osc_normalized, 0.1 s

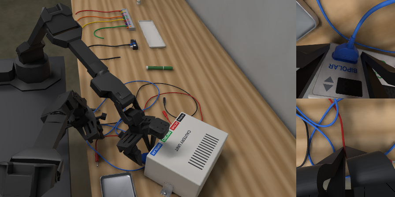R 283 85 28, 45 2 -89, 17 -98 6, 1. L 407 -33 48, 31 -31 -90, 72 70 1, 56. Camera 216 -555 763, 24 72 -65, 97 -24 10

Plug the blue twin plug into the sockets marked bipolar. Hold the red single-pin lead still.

[0.014, -0.015, -0.011, 0.000, 0.000, 0.000, 1.00, -0.003, 0.006, 0.034, -0.002, -0.001, 0.004, -0.78]
